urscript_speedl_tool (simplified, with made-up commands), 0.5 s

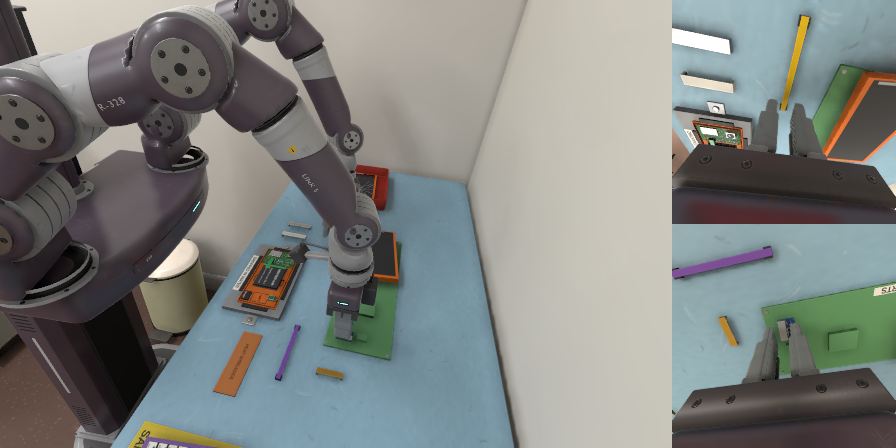R 49 502 408, 1 100 1, 22 -1 98, 18. L 26 501 680, -6 97 -23, 98 1 -21, 19. Base. Camera 540, 4 57 82, 100 -7 0

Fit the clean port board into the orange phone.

right: speedl(in_tool([-0.004, -0.003, 0.004, 0.00, 0.01, 0.04]), a=5)
right: rq_move(207)
left: speedl(in_tool([-0.005, 0.000, 0.014, 0.00, 0.00, 0.01]), a=5)
left: rq_move(204)
set_base([0.000, 0.000, 0.000])
